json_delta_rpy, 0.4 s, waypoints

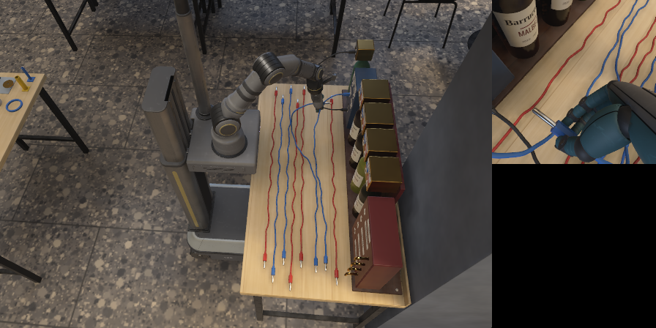R 442 262 158, 22 55 -80, 0 -82 -57, 10, tips 12 26 104, 18 48 106, 3 50 104. Base. Camera 271 -875 1476, -9 52 -85, 100 8 -5

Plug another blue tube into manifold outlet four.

{"arm": {"position": {"x": 49.8, "y": 7.5, "z": -17.5}, "rotation": {"roll": 0.2, "pitch": -0.2, "yaw": -0.4}, "grip": 0.00, "thumb": {"thumb_x": 3.0, "thumb_y": 19.0, "thumb_z": -7.0}, "index": {"index_x": -1.0, "index_y": -13.0, "index_z": -6.0}, "middle": {"middle_x": 1.0, "middle_y": -6.0, "middle_z": -2.0}}}
